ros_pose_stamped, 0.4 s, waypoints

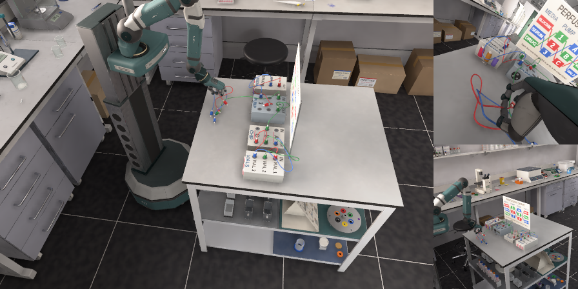R 435 140 62, -2 10 -99, 99 17 0, 0, tips 18 37 106, 23 48 107, 7 45 63. Base. Camera 1007 -1030 1173, -30 58 -76, 91 41 -5
pose: {position: {x: 0.4350, y: 0.1402, z: 0.0618}, orientation: {x: -0.644, y: -0.763, z: -0.034, w: 0.040}}
gripper: {position: 0.0000}
thumb: {thumb_x: 0.0178, thumb_y: 0.0366, thumb_z: 0.1060}
index: {index_x: 0.0229, index_y: 0.0480, index_z: 0.1068}
middle: {middle_x: 0.0067, middle_y: 0.0446, middle_z: 0.0629}
base: {forward: 0.0000, left: 0.0000, turn_left: 0.000}

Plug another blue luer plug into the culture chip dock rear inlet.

pose: {position: {x: 0.4350, y: 0.1403, z: 0.0619}, orientation: {x: -0.645, y: -0.763, z: -0.034, w: 0.040}}
gripper: {position: 0.0005}
thumb: {thumb_x: 0.0188, thumb_y: 0.0423, thumb_z: 0.1037}
index: {index_x: 0.0210, index_y: 0.0439, index_z: 0.1042}
middle: {middle_x: 0.0067, middle_y: 0.0444, middle_z: 0.0630}
